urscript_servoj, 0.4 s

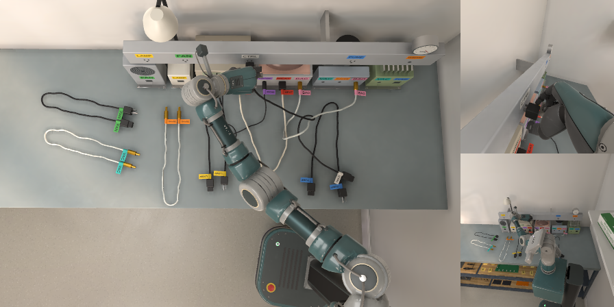R joints 62 27 36 46 -83 -103 112, 428 -691 1083, -13 -54 -83, -96 -16 25, 24, tips 15 20 124, 15 74 125, 6 43 74, -10 39 65, -21 39 59. Torso joints 760. Base. Camera 416 -284 2125, 2 -13 -99, -98 -18 0
servoj([1.0775, 0.4732, 0.6359, 0.8062, -1.4454, -1.8052, 1.9547])
rq_move(192)
set_thumb([0.015, 0.020, 0.124])
set_index([0.015, 0.074, 0.125])
set_middle([0.006, 0.043, 0.074])
set_ring([-0.010, 0.039, 0.065])
set_little([-0.021, 0.039, 0.059])
set_torso([0.760])
set_base([0.000, 0.000, 0.0000])

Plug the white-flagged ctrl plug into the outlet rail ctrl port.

servoj([1.0463, 0.4799, 0.5405, 0.7213, -1.5272, -1.8264, 1.8156])
rq_move(194)
set_thumb([0.015, 0.022, 0.124])
set_index([0.015, 0.073, 0.125])
set_ring([-0.010, 0.040, 0.066])
set_base([0.000, 0.000, 0.0003])
